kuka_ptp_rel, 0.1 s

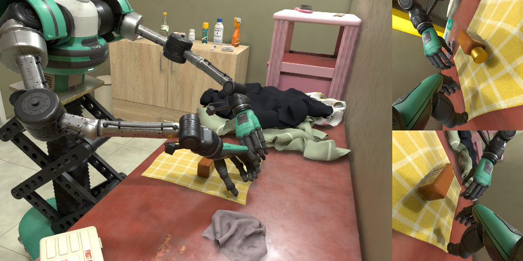R joints 54 39 -44 72 78 -44 -76, 683 -224 770, 54 -10 -84, 27 96 6, 56, tips 14 11 124, 21 82 126, 4 82 125, -13 82 121, -27 84 109. L joints 80 9 -85 48 93 -30 -69, 700 -51 770, 54 -1 -84, -6 100 -5, 55, tips 15 -11 124, 21 -82 125, 4 -82 125, -13 -83 122, -28 -85 109. Torso joints 198. Base. Camera 742 -926 1234, -24 88 -42, 96 28 5

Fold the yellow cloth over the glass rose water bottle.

R: PTP_REL {A1 -0.28, A2 -0.42, A3 0.03, A4 -0.78, A5 0.22, A6 0.40, A7 -0.82}
L: PTP_REL {A1 -0.67, A2 -1.11, A3 0.70, A4 -1.97, A5 0.63, A6 0.02, A7 -1.85}
L: GRIP(54.9)
